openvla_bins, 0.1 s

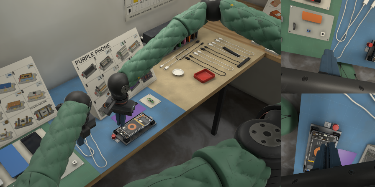R -82 124 1289, 0 77 64, -96 -19 22, 9. L -224 179 1124, -10 69 71, 72 -44 53, 0. Base. Camera 994, 0 -77 -64

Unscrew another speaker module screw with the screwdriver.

128 128 128 128 160 155 1 128 128 128 128 128 128 0 128 128 128
